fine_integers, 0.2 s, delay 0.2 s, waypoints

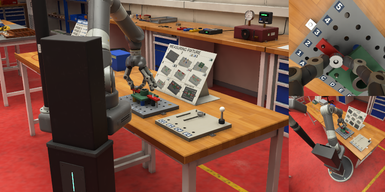R 597 111 96, 0 0 -100, 17 -99 0, 22, tips 0 -26 176, 30 97 176, 0 20 178, -30 95 176. Base. Camera -1105 -778 674, 85 42 -32, 44 -90 -3
59660,11062,9558,31260,2716,71,2248,0,-2560,17587,3035,9656,17594,0,2018,17804,-3034,9509,17595,0,0,0

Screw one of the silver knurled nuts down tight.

59656,11061,9618,28221,13743,-7,3215,0,-3118,17602,3034,9834,17505,0,2621,17830,-3034,9690,17504,2,-1,-4
